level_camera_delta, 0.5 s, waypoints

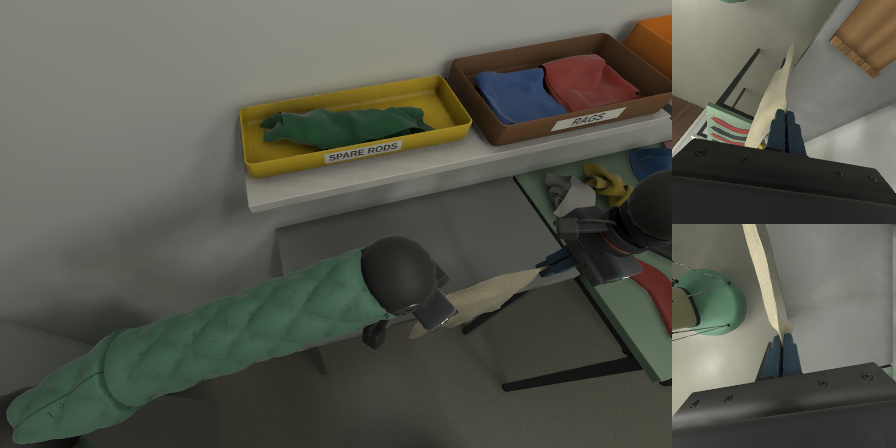R 361 527 226, -22 98 2, -22 -7 97, 2. L 143 521 173, 41 90 17, -53 8 85, 2. Base. Camera 748, -2 85 52, 100 3 0

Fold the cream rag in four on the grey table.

R492522539515503503498 L492522538515494503499 B500500500
